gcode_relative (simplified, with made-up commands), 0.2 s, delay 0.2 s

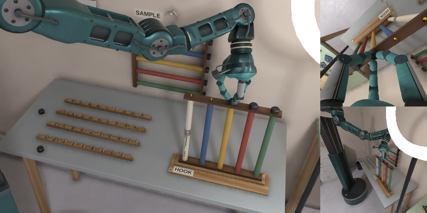R 599 -191 1075, 0 1 -100, 51 86 1, 14, tips 0 -15 151, 13 8 152, -13 7 151. Base. Camera -105 -744 1759, 46 61 -64, 80 -59 2

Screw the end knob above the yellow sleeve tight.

G91 G1 X-0.3 Y-0.1 Z0.4 A0.2 B0.0 C22.2 S25.8
M100 (thumb) 0.0 -1.9 0.4
M100 (index) 1.3 0.9 0.4
M100 (middle) -2.0 1.5 0.3
